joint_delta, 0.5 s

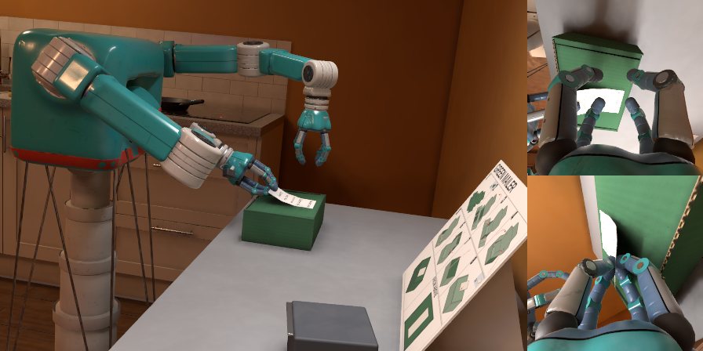R joints 62 22 -81 115 -2 -102 -36, 463 -30 103, 89 1 -46, -31 74 -59, 0, tips 0 -6 124, 7 0 123, 0 7 124, -7 0 123. L joints 96 24 -82 60 100 -86 -77, 549 62 170, -1 1 -100, 66 75 1, 42, tips 0 28 123, 28 0 123, 0 -28 123, -28 0 123. Torso joints 434. Base. Camera 547 -1447 433, -7 98 -21, 99 9 9

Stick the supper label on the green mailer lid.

R499499498498499501501500t499512493i488494493m498489493r514500491 L500367493385491518437501t500500500i500500500m500500500r501500500 T502 B500500500
